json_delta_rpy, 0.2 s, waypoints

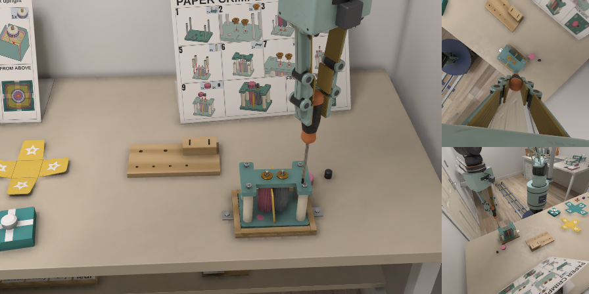R 489 -700 290, 0 0 -100, 52 -85 0, 29. Base. Camera -322 -510 869, 77 -3 -63, -5 -100 0

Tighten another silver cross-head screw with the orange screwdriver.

{"arm": {"position": {"x": 0.0, "y": 0.0, "z": -6.0}, "rotation": {"roll": 0.1, "pitch": 0.0, "yaw": -1.1}, "grip": 0.12}, "base": {"forward": -0.5, "left": 0.0, "turn_left": 0.0}}
